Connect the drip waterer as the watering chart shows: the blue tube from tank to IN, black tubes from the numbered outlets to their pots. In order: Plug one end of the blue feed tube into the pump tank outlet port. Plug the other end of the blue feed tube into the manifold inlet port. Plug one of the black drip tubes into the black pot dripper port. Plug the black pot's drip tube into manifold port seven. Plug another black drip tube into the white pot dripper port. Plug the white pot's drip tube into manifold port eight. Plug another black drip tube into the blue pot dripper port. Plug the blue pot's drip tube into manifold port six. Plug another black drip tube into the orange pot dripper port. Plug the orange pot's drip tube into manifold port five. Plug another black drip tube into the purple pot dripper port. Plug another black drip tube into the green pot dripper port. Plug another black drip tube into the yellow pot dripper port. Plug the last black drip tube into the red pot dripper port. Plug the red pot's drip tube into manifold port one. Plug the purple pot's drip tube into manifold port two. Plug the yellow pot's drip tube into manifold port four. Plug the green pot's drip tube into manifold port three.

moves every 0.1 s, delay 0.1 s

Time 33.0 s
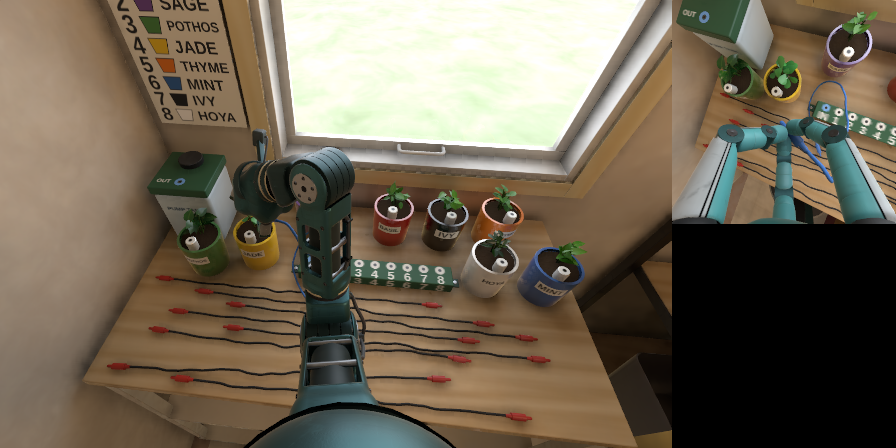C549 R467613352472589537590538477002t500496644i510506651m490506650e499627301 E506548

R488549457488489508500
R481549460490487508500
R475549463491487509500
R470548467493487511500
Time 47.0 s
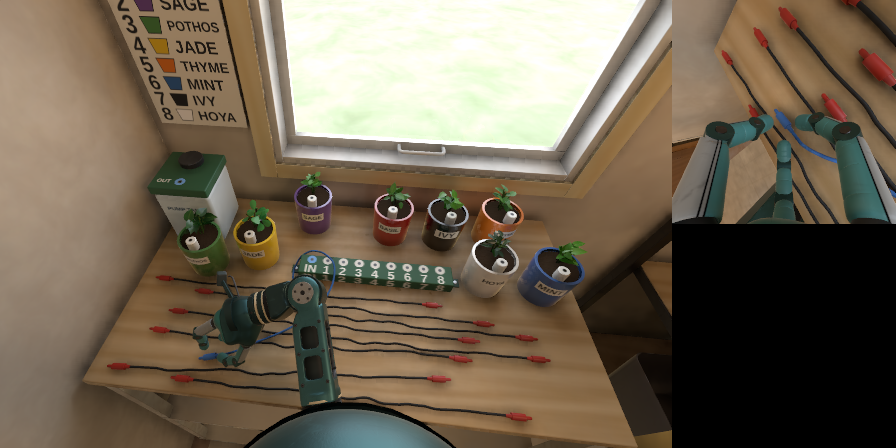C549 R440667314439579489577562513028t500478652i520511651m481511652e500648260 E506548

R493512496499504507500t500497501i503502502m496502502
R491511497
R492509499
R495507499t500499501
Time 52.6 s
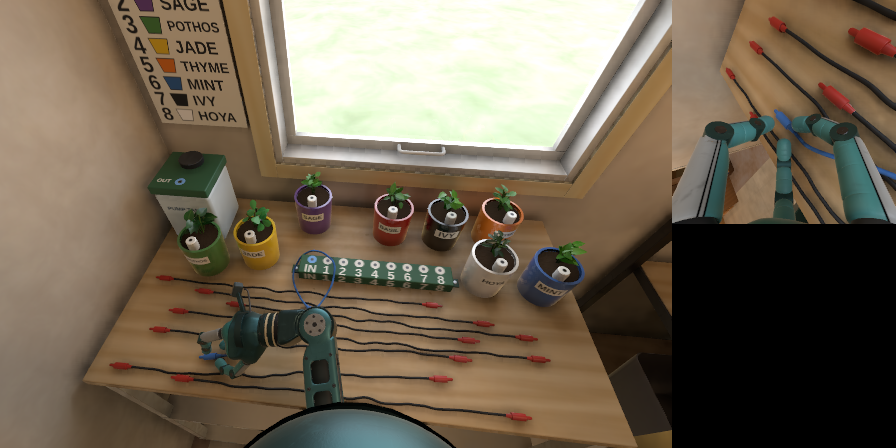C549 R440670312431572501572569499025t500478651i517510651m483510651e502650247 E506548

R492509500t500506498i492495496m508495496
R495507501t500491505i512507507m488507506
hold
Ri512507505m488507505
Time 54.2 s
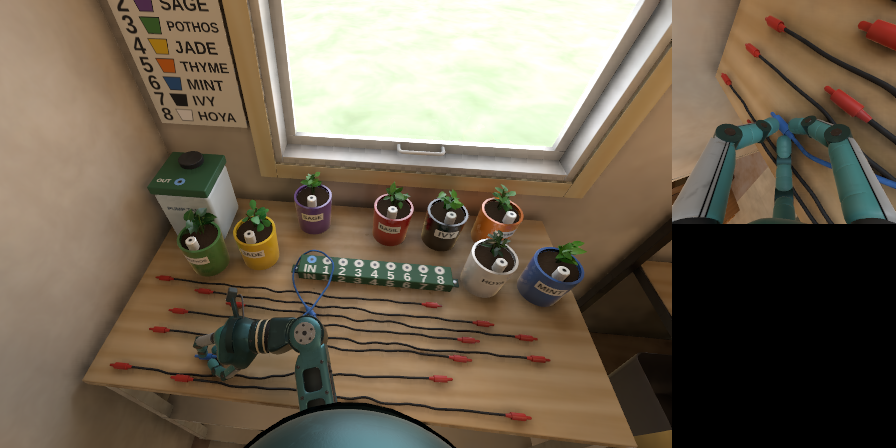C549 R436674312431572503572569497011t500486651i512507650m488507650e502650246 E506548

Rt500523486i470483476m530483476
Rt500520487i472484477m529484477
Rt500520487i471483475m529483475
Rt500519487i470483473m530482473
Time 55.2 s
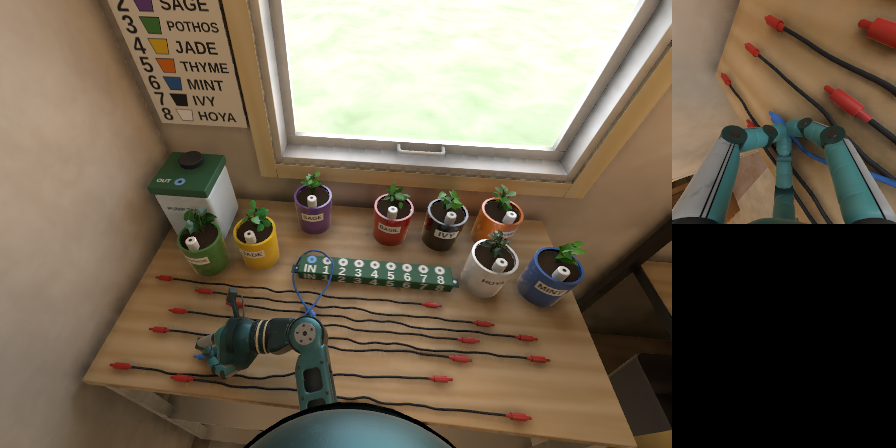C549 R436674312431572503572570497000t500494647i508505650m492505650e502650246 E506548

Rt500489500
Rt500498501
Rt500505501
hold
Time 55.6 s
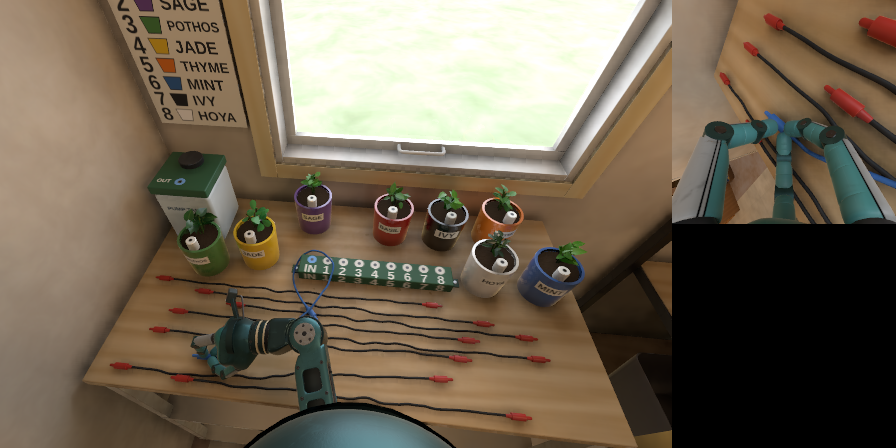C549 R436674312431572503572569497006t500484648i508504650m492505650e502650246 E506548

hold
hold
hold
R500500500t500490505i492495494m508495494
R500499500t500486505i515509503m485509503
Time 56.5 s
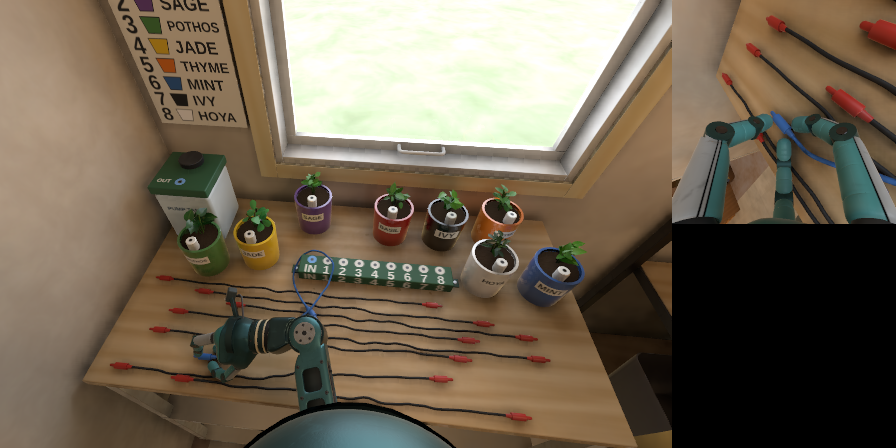C549 R436673312431572503572569497029t500475653i519511651m481511651e502650246 E506548

R500501500
R500501500m495503502
Ri504502502m496502502
Ri503502502m498501502
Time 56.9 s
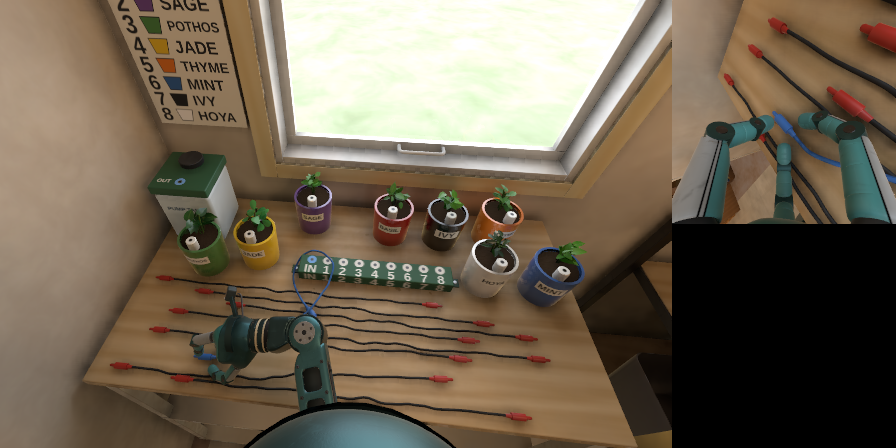C549 R436672312431572503572569497036t500477652i524514652m476514652e502650246 E506548

Ri501501502m499501502
Ri501500502m500500502
Ri500500501m501500501
Ri499499501m501499501
Ri498499500m502499500
Ri498499500m502499500
Ri498499500m502499500
R496503500i498499500m502499500
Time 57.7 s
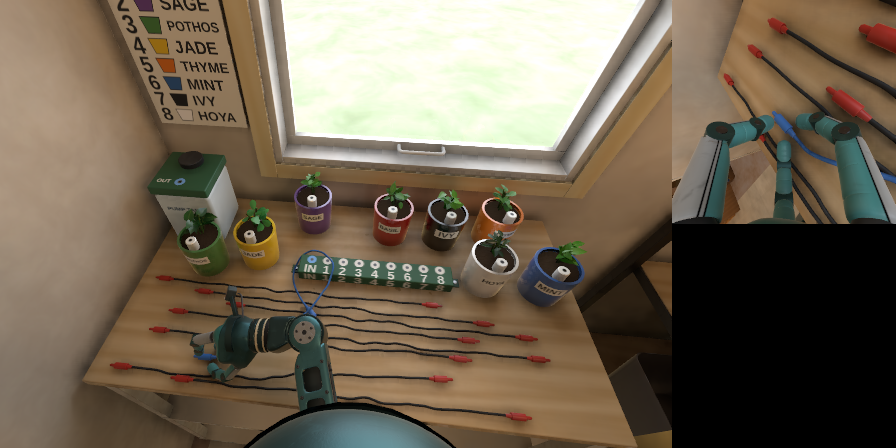C549 R436672312431572503572569497032t500477652i522512653m479512653e502650246 E506548

R493504500500501500500i498499500
R491505500500502500500
R492506500500502500500
R495507500m499501500
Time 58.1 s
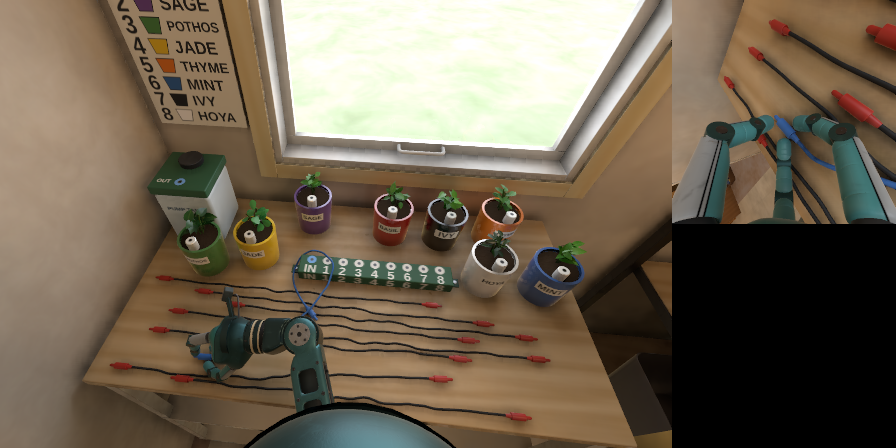C549 R433673312431572504572570496026t500477652i518510652m482510652e502650246 E506548

R497508500
Ri503502501m497502501
Ri504502502m496502502
Ri505503502m495503502
hold
Rt500502500i501501502m498501502
Rt500508500i495497501m504497501
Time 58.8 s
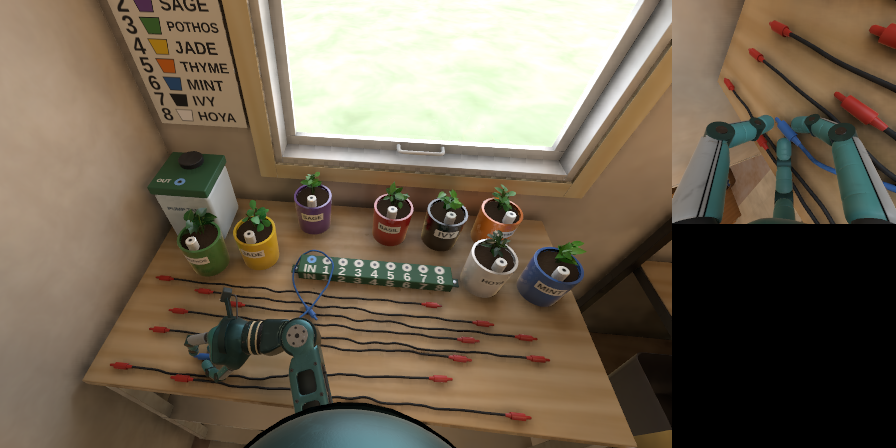C549 R433673313430572505571570496024t500477652i516509651m484510651e502650246 E506548

Rt500511500i493496501m507496501
Rt500507497i492495496m508495496
Rt500515491i480489486m520489487
Rt500523483i468482472m532482472
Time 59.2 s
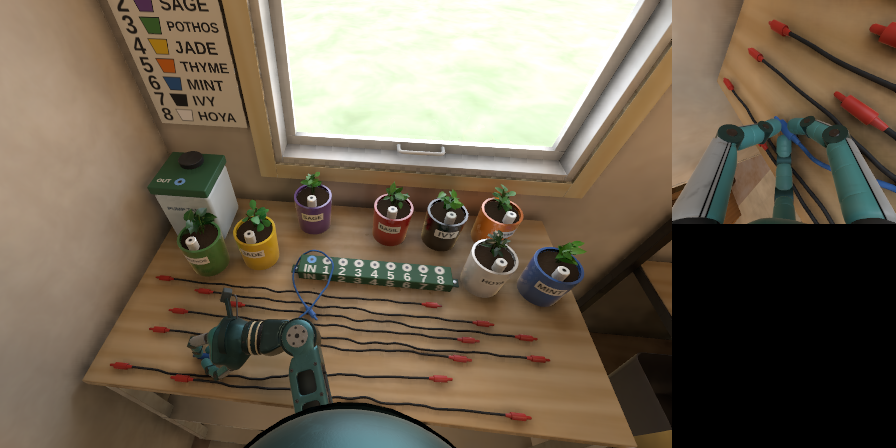C549 R433674313430572505571570495010t500488651i512507651m488507651e502650246 E506548

Rt500523483i466480468m534480469
Rt500514489
Rt500510493m534481469
Rt500508495m534481468
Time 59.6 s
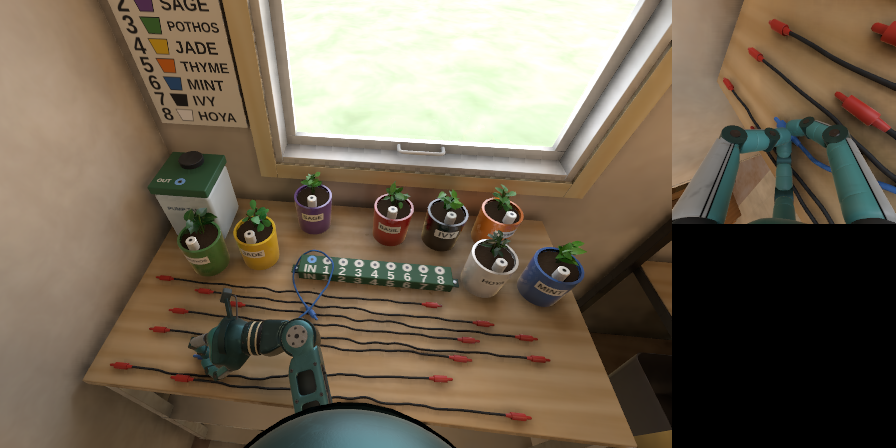C549 R433674312430572504571570496000t500500642i510506650m489506650e502650246 E506548

Rt500507496m534481468
Ri466481469m534481468
hold
Rt500495500
Rt500492500
Rt500489501
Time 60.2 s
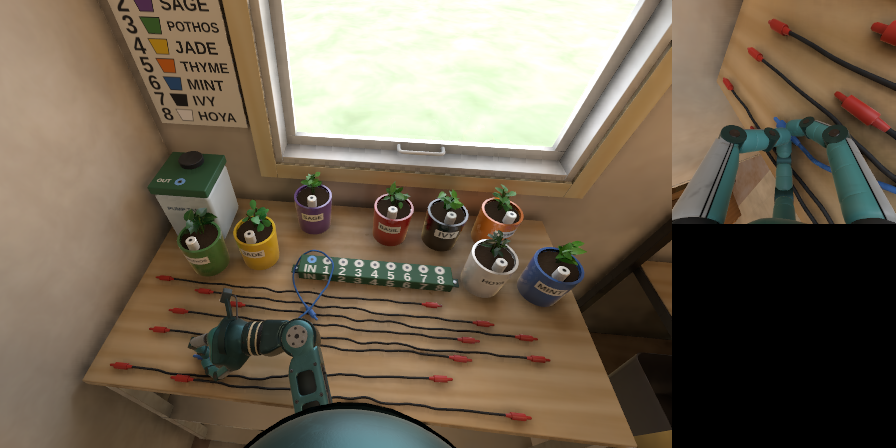C549 R433674312430572504571570495001t500498641i510506650m489506650e502650245 E506548

Rt500497501
Rt500502500
Rt500505500
hold
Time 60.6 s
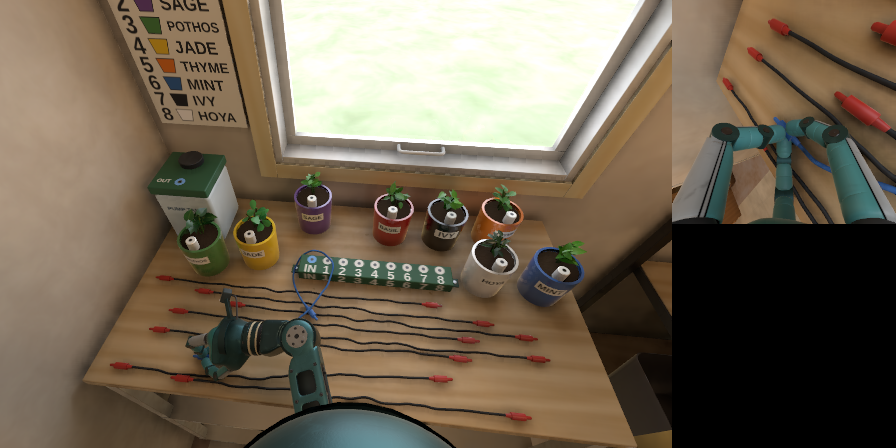C549 R433674312430572504572570495004t500494642i510506650m489506650e502650245 E506548

hold
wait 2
R501496500
R502487500
R504475505499501499500
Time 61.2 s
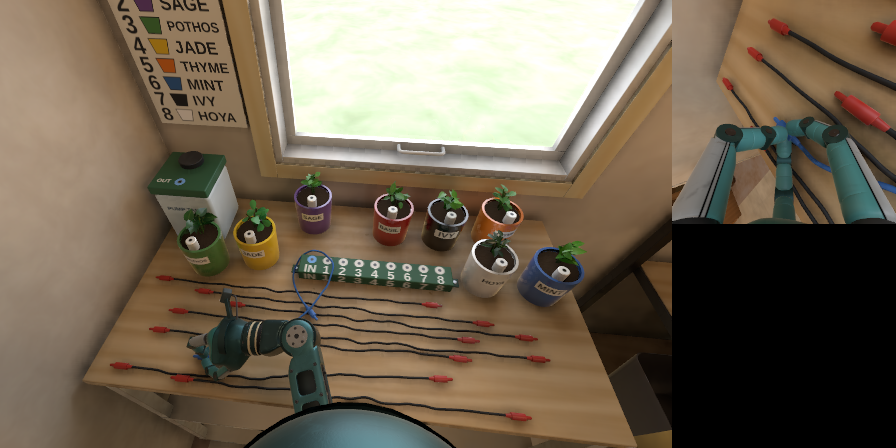C549 R433674312431572504572569495003t500496642i510506650m489506650e502650245 E506548

R506467512497501498500
R509461522494501495500
R511458531490501493500
R511456536487502491500
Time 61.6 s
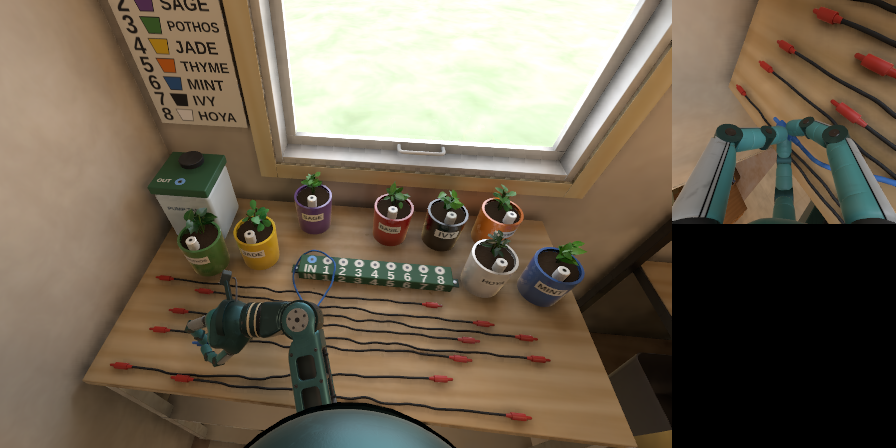C549 R435661317433575502574567491003t500496642i510506650m489506650e501650253 E506548

R511457537485503489500
R511456538484505487500
R510455538484506486500
R507453540485507484500
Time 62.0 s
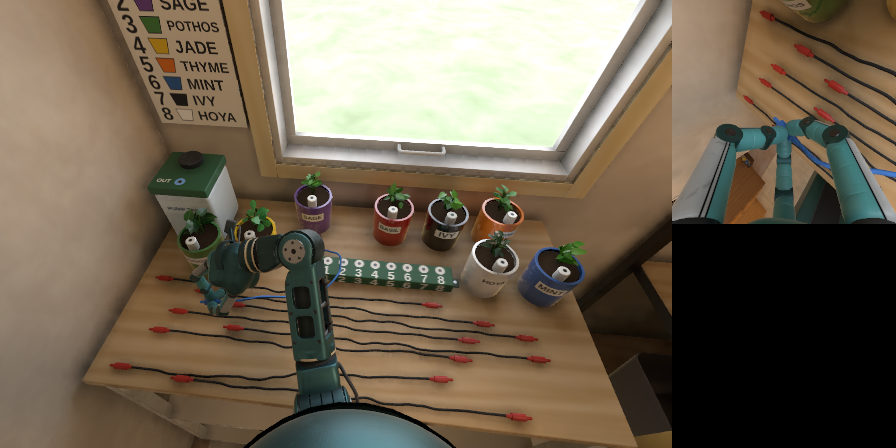C549 R441643332445583488582551476003t500496642i510506650m489506650e496641280 E506548

R504453542488507483500
R500454544493506481500
R496457544499503480500
R491461544507498480500
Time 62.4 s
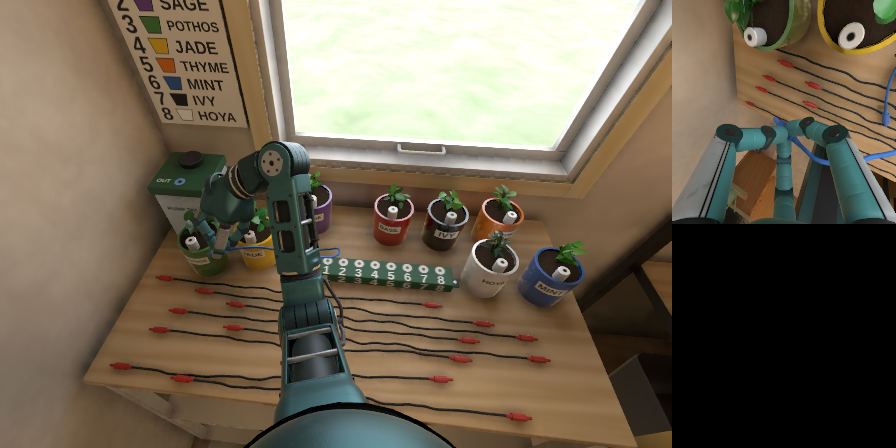C549 R443624349465591477589524461003t500496642i510506650m489506650e490620307 E506548

R487468541514492481500
R485476535517485482500
R485484530518481484500
R486490525518478485500
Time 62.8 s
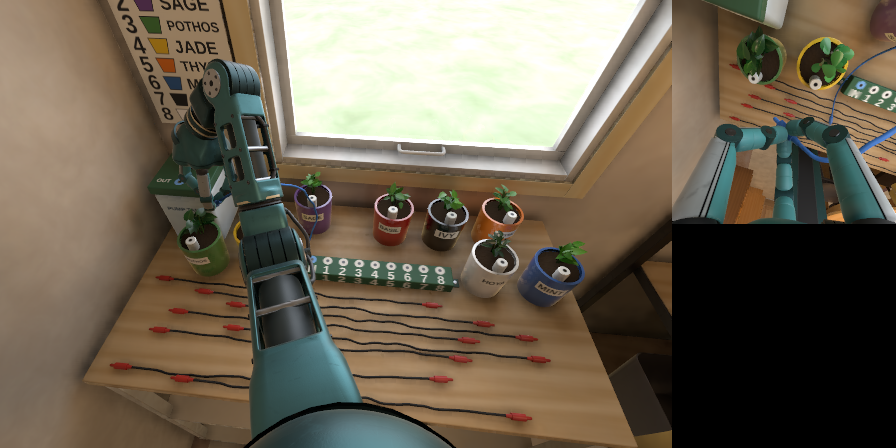C549 R440610366493599488596504472003t500496642i510506650m489506650e477595319 E506548

R486494521518476487500
R486496519516475488500
R486498517515475488500
R486499515514474488500
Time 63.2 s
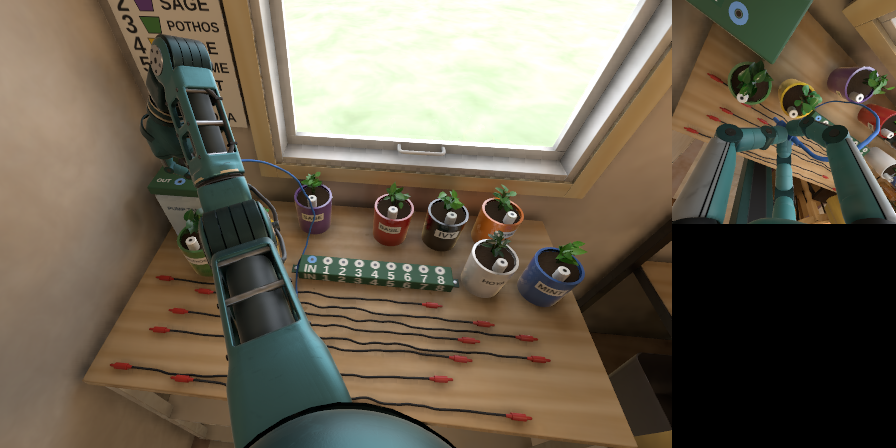C549 R435607376512598513599487503003t500496642i510506650m489506650e468584319 E506548

R486500514513473489500
R487500514511473489500
R487501513510473489500
R487502512510473490500
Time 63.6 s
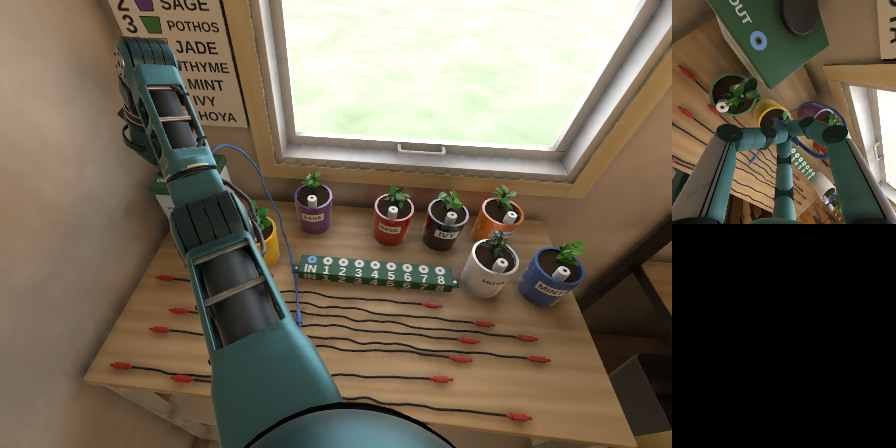C549 R429607383519591537588467536003t500496642i510506650m489506650e462579317 E506548

R486502511510473490500
R487502510509472490500
R487503509508472490500
R487504509507472491500
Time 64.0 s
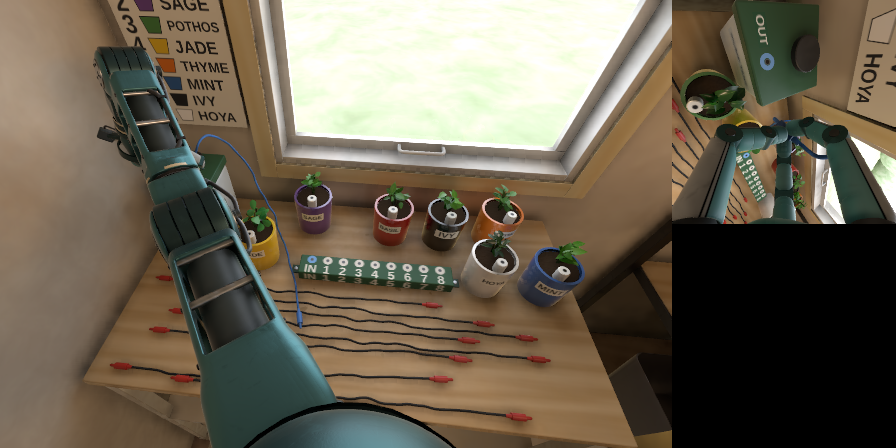C549 R424607388514582555562449560003t500496642i510506650m489506650e458576315 E506548

R487504509507472491500
R487503508507472491500
R487504508507472491500
R487505507507472492500
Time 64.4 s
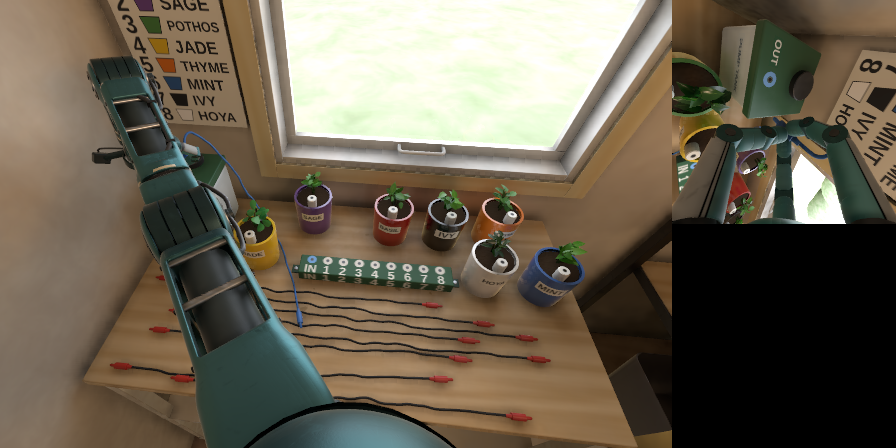C549 R418609392500575566527436572003t500496642i510506650m489506650e457575314 E506548

R487506506507472492500
R488507505506474493500
R489508505506476494500
R492511504505480495500
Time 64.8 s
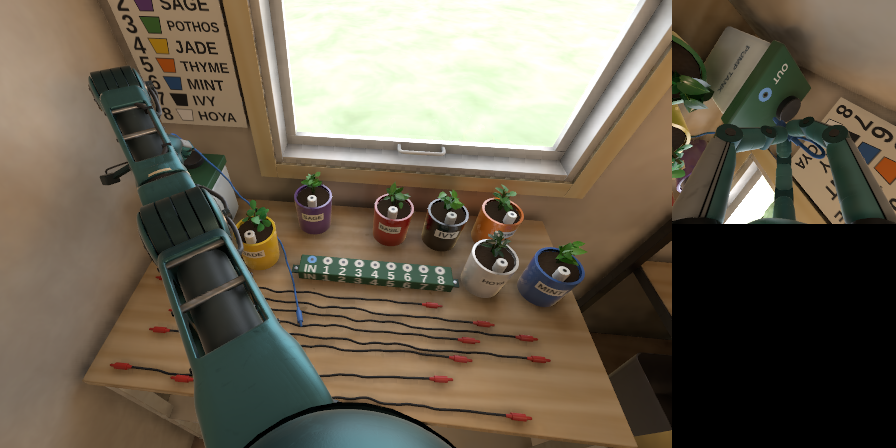C549 R412611395480569569490428569003t500496642i510506650m489506650e456575314 E506548

R494514502504486496500
R497514501
R500514500
R501509500500501501500
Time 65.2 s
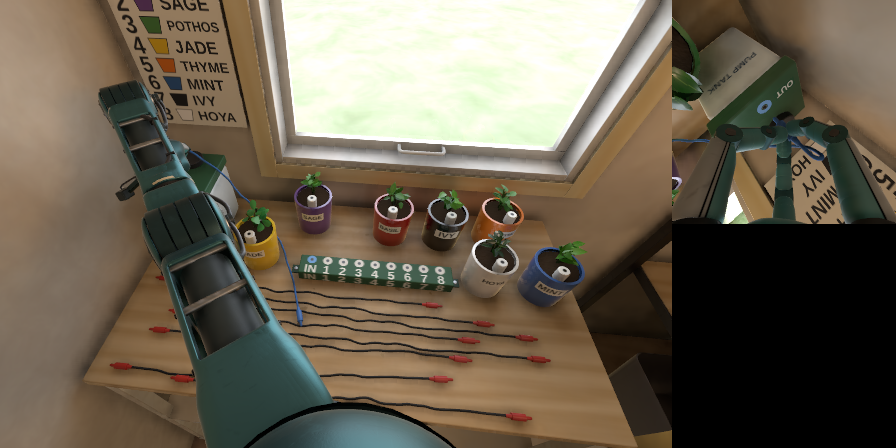C549 R409616396470567568472426561003t500496642i510506650m489506650e457578314 E506548

hold
R500500500500501500500
hold
hold
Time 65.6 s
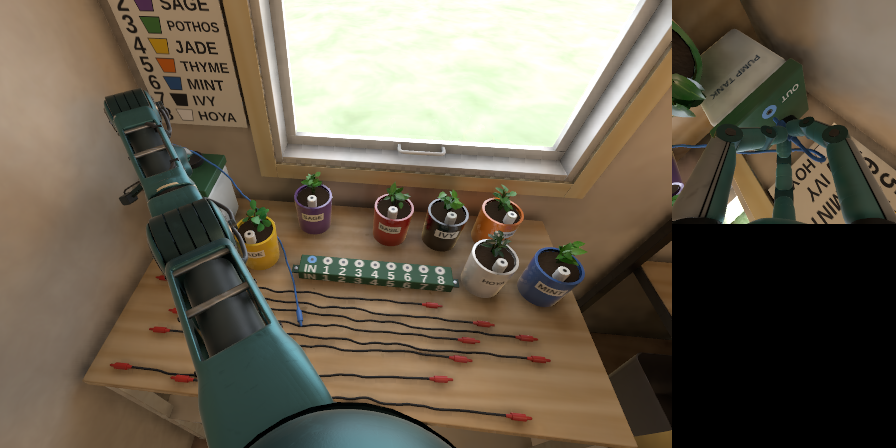C549 R409619396470567568473426561003t500496642i510506650m489506650e457580314 E506548

hold
hold
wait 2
R500503499501501502500
R499506499502502504500
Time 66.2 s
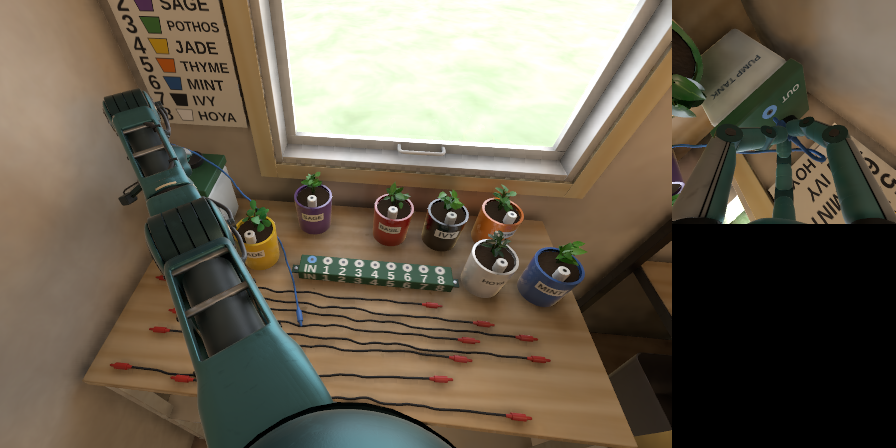C549 R409619396470567568474426561003t500496642i510506650m489506650e457579313 E506548

R500509499
R500508500
R500508500
R500508499
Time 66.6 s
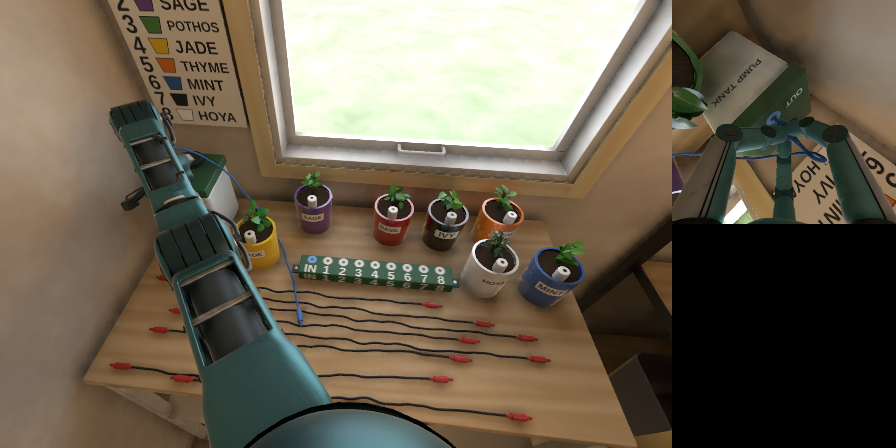C549 R409622396469565570477424561003t500496642i510506650m489506650e458585312 E506548

R500506499
hold
R500504500499500500500
R500504500
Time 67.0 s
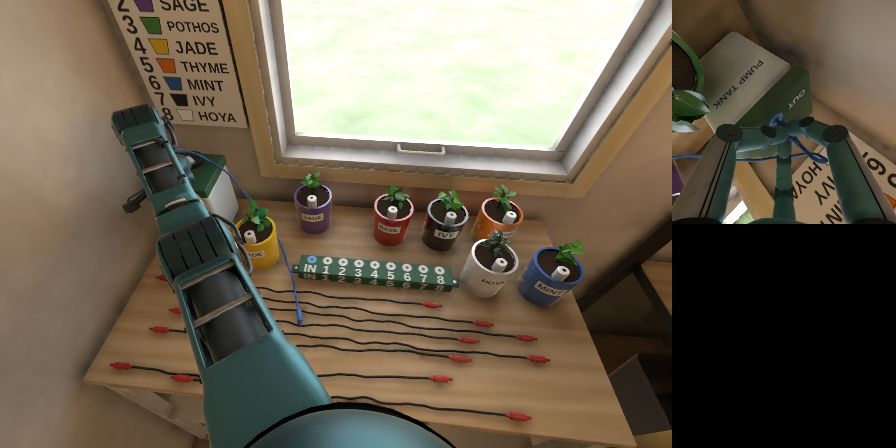C549 R409623396469564570477423560003t500496642i510506650m489506650e457587313 E506548

R500505500
R500508500
R500511500
R500513500
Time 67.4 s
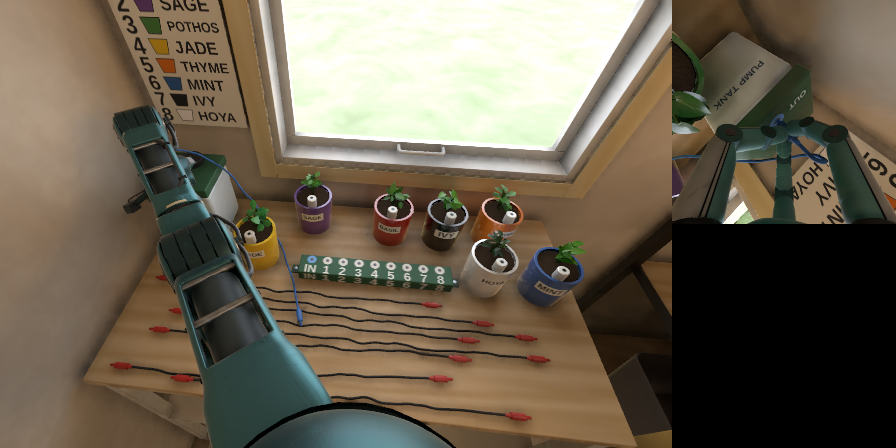C549 R409624396469564570478423560003t500496642i510506650m489506650e458587313 E506548

R500514500
R500514500
hold
hold
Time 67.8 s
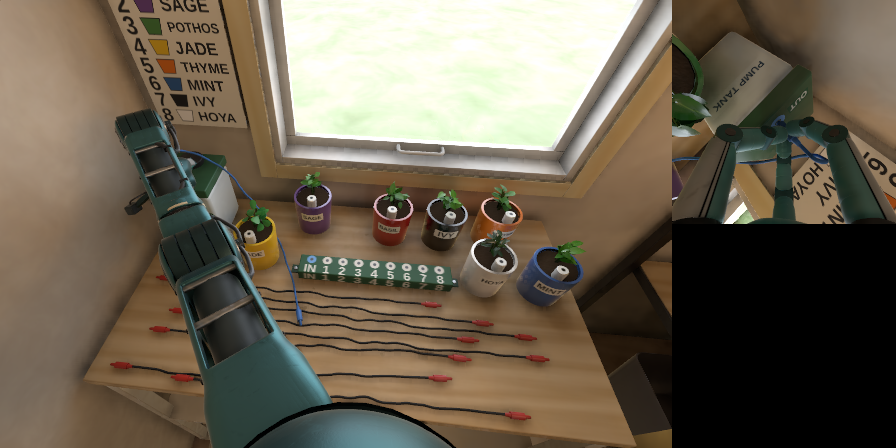C548 R408624397469563571478422559003t500496642i510506649m489506649e457588313 E506548

R500515500
R500516499
hold
hold
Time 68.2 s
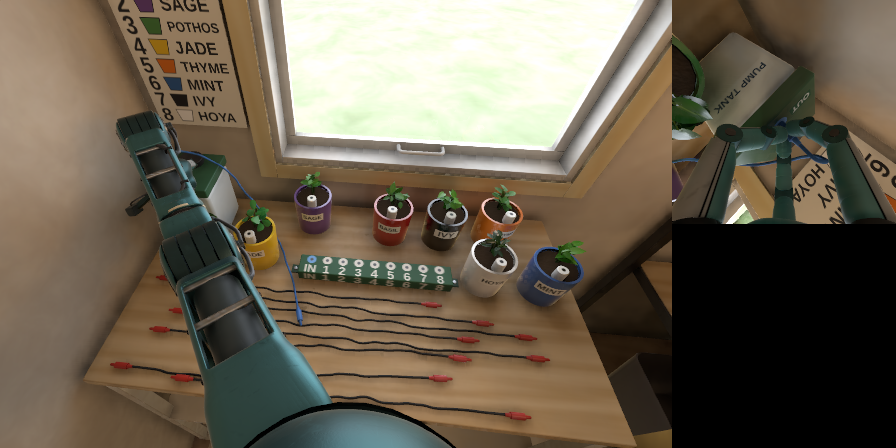C548 R408625397469563571478422559003t500496642i510506649m489506649e458588313 E506548

R500511499i473484479m527484478
R500509500i490494494m510494494
R500507500t500499500i500500501m500500501
R500506500t500498500i501500500m499500500
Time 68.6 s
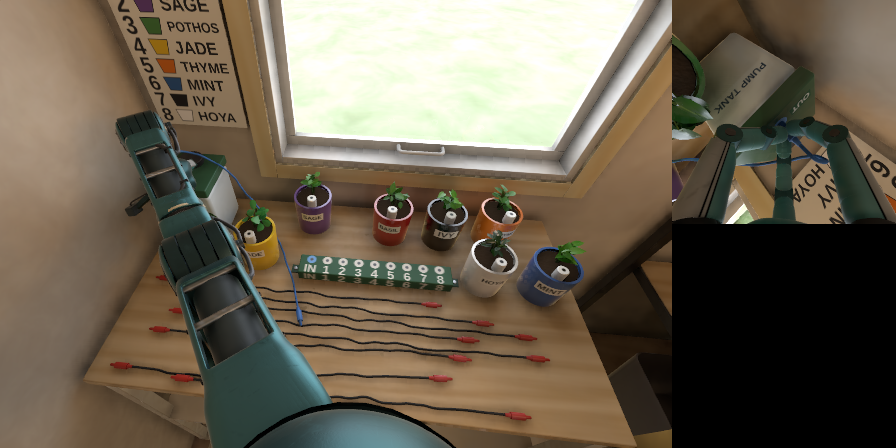C549 R408625397469563571478423560004t500496642i511506650m488507650e458588313 E506548

R500505500
R500502500t500501500i500500499m500500499
R501499496
R503497493t500501500
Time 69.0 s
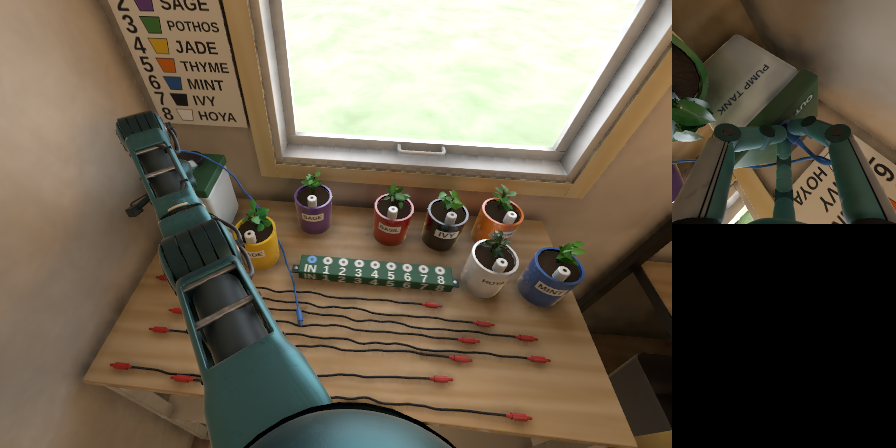C549 R409626396469565570478424561007t500495642i512507650m487508650e458588312 E506548

R505492488
R507488484t500493505i504503501m497502501
R508483481t500488508i506503502m495503502
R508483483t500487508i506503502
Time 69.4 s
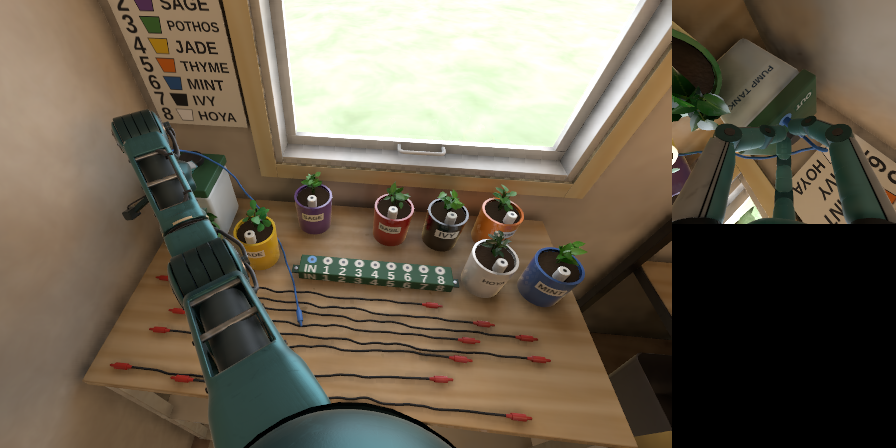C549 R411622390469565570477424561010t500492645i514508650m486508650e459595310 E506548

R505489490t500490505i504502502m496502502
Rt500494502
Ri502501501
Rt500498501
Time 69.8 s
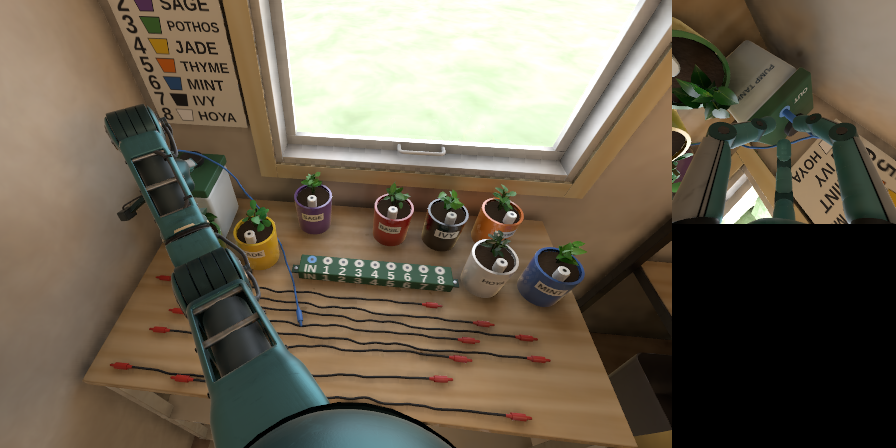C549 R413619387469565570477424561026t500480652i518511652m481511652e459598308 E506548

hold
R500496500e500496500
R500490500e500490500
R500482500e500483500
R500477500e500478501
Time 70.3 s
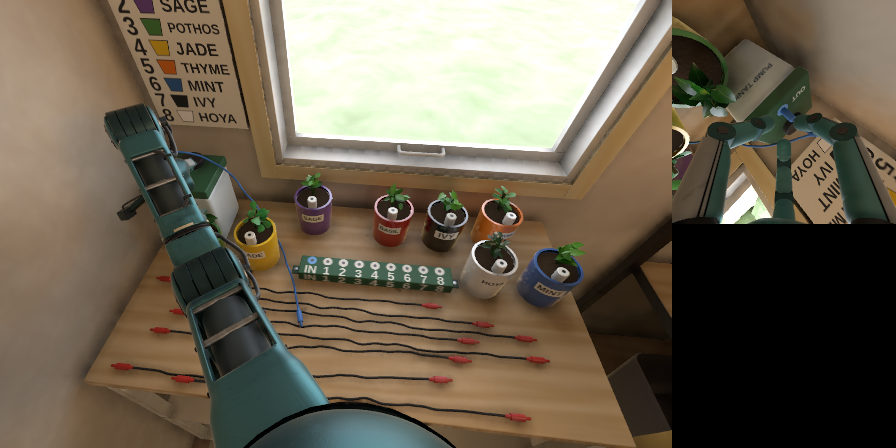C549 R413618387469565570477424561027t500478652i519511653m481511652e459598308 E506548

R500473500e499475501
R500476500e500477501
R500478500e500479500
R500482500e500481500
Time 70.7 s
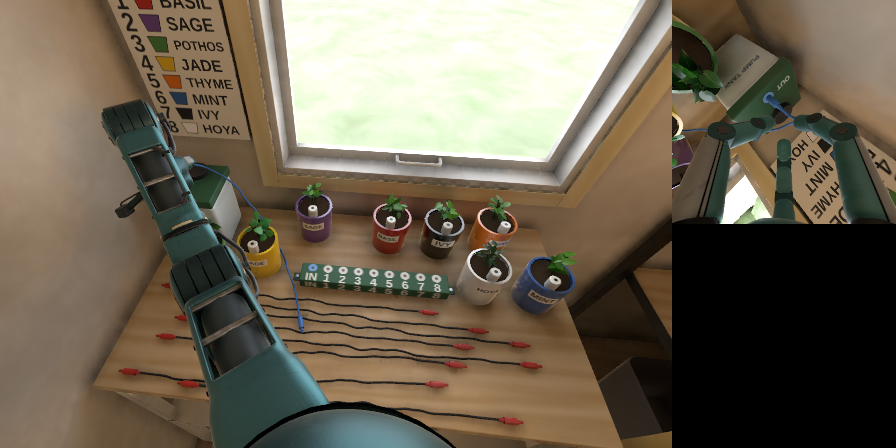C549 R413617387469565570477424561027t500478652i519511653m481511652e459597309 E506548

R500481500e500481500
R501481500e500481500
R501480500e500480500
R500479500e500479500
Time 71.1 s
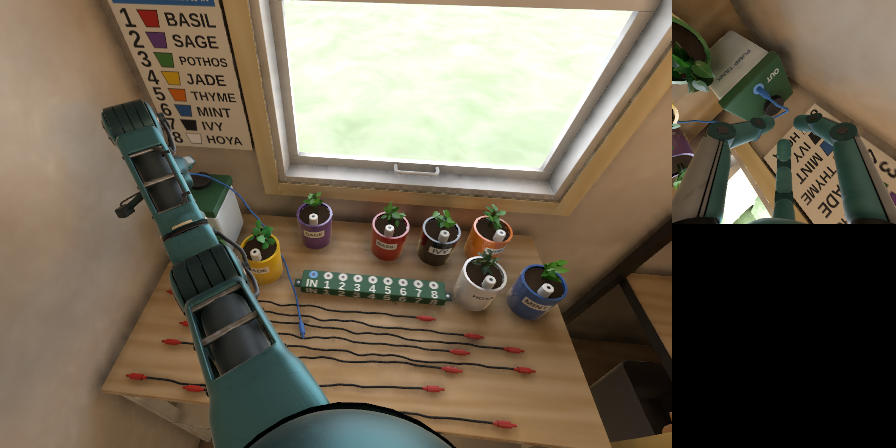C549 R413617387469565570477424561027t500478652i519511653m481511652e459597309 E506548

R500480500e500480500
R500481500e500481500
R500484500e501483499
R500490500e501487498
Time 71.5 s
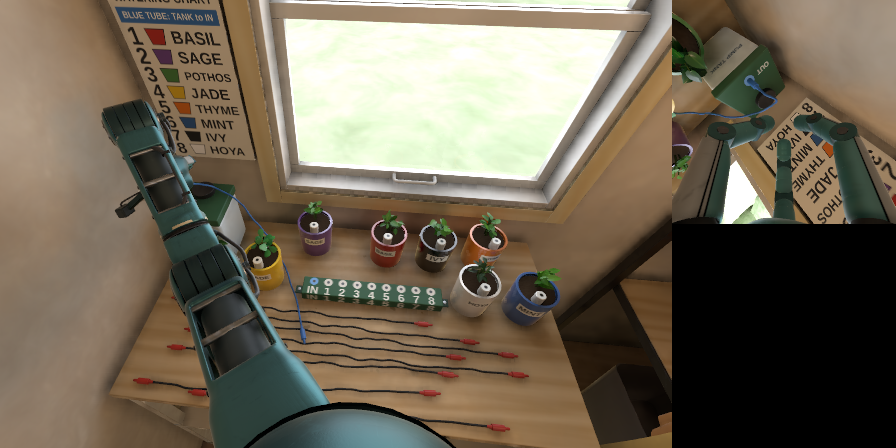C549 R413617387469565570477424561027t500478652i519511653m481511652e459597309 E506548

hold
hold
hold
hold
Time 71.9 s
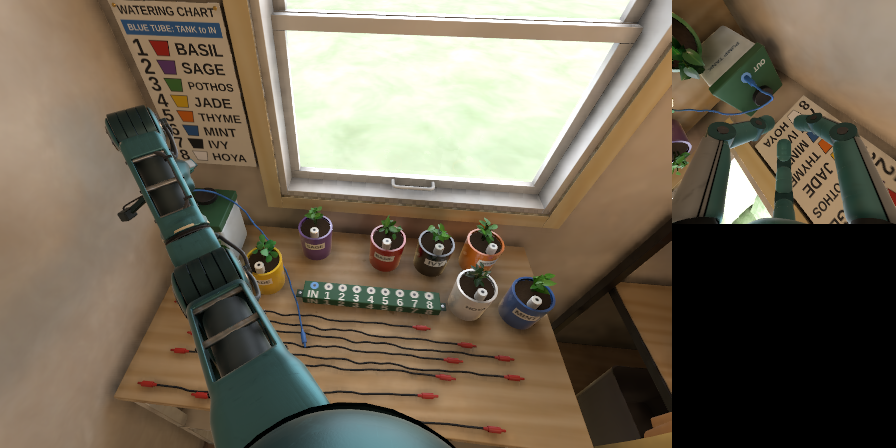C549 R413619387469565570477424561027t500478652i519511653m481511652e459598308 E506548

hold
R500494502501502502500
R500490505502504503500
R502491509503509506500
